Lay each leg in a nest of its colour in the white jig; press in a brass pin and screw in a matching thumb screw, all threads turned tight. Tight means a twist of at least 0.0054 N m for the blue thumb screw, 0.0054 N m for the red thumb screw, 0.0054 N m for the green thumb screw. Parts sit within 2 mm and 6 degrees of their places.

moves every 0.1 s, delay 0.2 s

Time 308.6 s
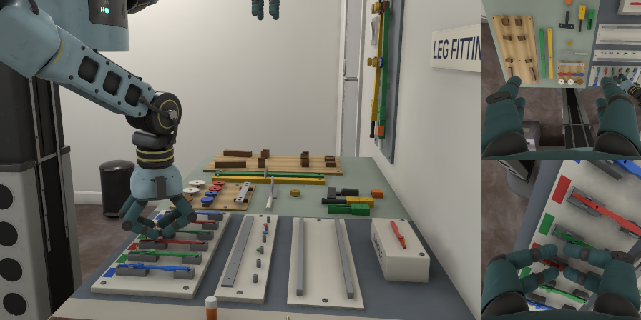C513 R462578432497600509594500533007t519488609i519511609m481511609r481489609e423484377 L513479519500600500488500401112t519566631i519434631m481434631r481566631e483438588

R493497496499452500500
R491497494500435500500
R491497492500428500500
R494498490500426500500
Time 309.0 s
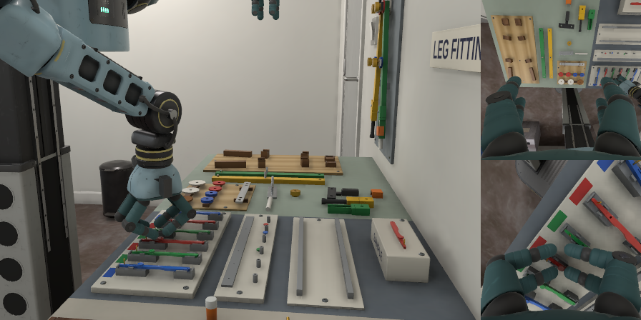C513 R460578431494600506571500570008t519488609i519512609m481512609r481488609e423483377 L513479519500600500488500401112t519566631i519434631m481434631r481566631e483438588

R496499488500425500500
R499500488499425500500
R501501488499425500500e507496500
R504502489499425500500
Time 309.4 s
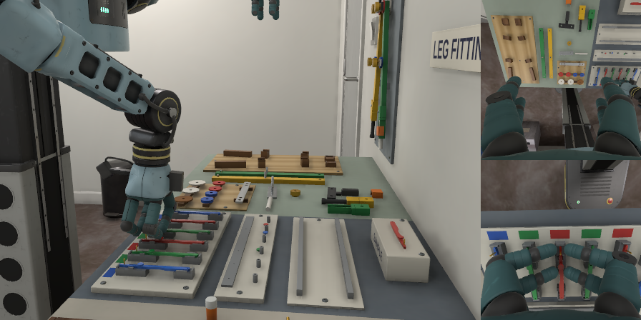C513 R459577427492600500492500600008t519488609i519512609m481512609r481488609e424482376 L513479519500600500488500401112t519566631i519434631m481434631r481566631e483438588

R506502491500429500500t500505500i500495500m500495500r500505500
R505501494500449500500
Rm500495500r500505500
Rt500505500i500495500m500495500r500505500
